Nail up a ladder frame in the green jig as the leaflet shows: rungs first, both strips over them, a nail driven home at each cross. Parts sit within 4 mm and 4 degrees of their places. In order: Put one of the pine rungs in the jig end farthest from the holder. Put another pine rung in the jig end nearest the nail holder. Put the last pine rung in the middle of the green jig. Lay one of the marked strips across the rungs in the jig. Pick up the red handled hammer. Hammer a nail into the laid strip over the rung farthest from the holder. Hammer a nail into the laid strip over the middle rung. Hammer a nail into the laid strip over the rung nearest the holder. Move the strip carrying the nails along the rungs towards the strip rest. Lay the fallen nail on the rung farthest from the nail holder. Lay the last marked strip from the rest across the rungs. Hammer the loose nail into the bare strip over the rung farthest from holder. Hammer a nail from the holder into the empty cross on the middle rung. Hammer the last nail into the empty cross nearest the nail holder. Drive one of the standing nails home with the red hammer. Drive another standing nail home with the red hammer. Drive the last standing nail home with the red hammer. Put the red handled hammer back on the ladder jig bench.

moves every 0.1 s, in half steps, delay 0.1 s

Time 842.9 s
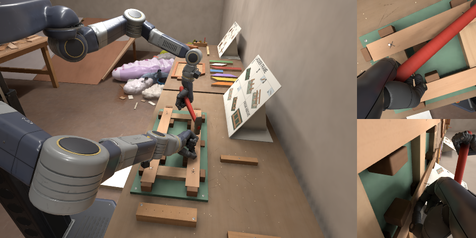C533 R521635396576564506492500600000t517539606i520550606m507544567r490542560l478540555e462561304 L499614457424560477438422500000t535435602i521457564m505459564r490463560l478466557e451538495

Rt501506497i501495498m500500499r500500499l501501499 L486554503514498500500e507512496
Rm500500497r500501497l501501498 L526348481445512503500i500499497e478482515
Rt501506498 L508444497484504499500e489486506
Rm500501497r500501497l500501498 L472642515549490492500i499500497r500493492e525522482
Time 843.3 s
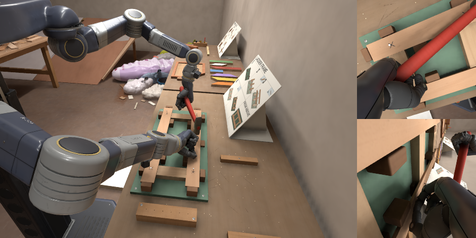C533 R521635396577564506492500600000t517540605i521550606m507544566r490542559l479541554e462561304 L499614457424560477438422501000t535435602i521457564m506459564r490463560l478466557e451538494

Rt501506498i500495498 L486552503516496498500e504512498
Rt501504498i500497498m500501498r499501498l500501498 L526346481445512503500e476482516
Rt500501499i499500500m500501500r499500500l500500499 L508444497484504499500i500499497m499500498r499493492e492492506
Rm500500502r500499502l500499501 L472644515549490492500e525522482
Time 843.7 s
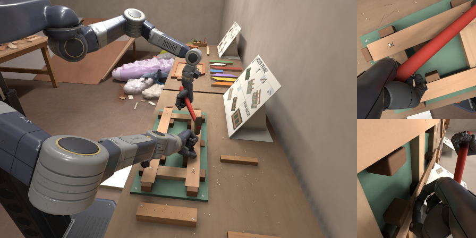C533 R521634396576564506492500600000t517540606i521550606m507545563r490543556l478542551e462561304 L499614457424561477438422501000t535435602i520458564m506459564r491463560l478466557e451538494

Rm500499503r500499503l501499503 L486554503514498500500e507510496
Rm500499503r500499503l501499503 L526346481445512503500e478478515
Ri500500501m500499503 L510442498484504499500e492492506
Rt501501500 L472642515549490492500l500493490e525524482
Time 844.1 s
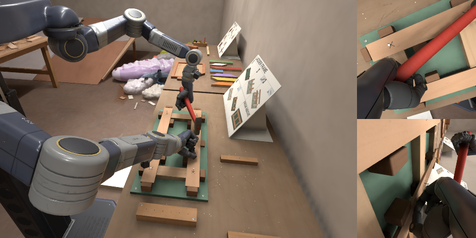C533 R521635396576564506492500600000t517539605i520550606m507544566r490542559l479541553e462561304 L499614457424561477438422500000t535435602i520458564m505460564r490463560l478466557e451537494

Rl500500501 L486552503514498500500e507510496
L526346481445512503500e476480516
L508444497483502498500m501499499e490490507
Rt501504499i501498500r500500501 L472642515549490492500i501499497e525524482
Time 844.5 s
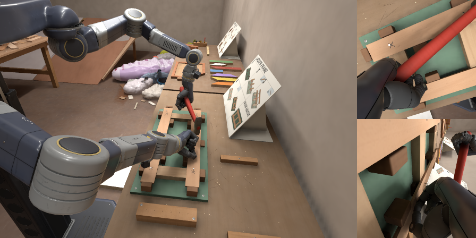C533 R521635396576564506492500600000t517539606i520550606m507544568r490542560l478540555e462561304 L499614457424560477438422501000t535435602i520458564m505460564r490463560l478466557e451537494

Rt501506497i501495498m500500499r500500499l500500499 L485552505516498498500r499493493e506510497
Rt501506497m500500497r500501497l500501498 L526348481445512503500e476480516
Rt501506497 L508444497484504499500m500499498e492492506
Rm500500497r500501498l500501498 L472642515549490492500e525524482
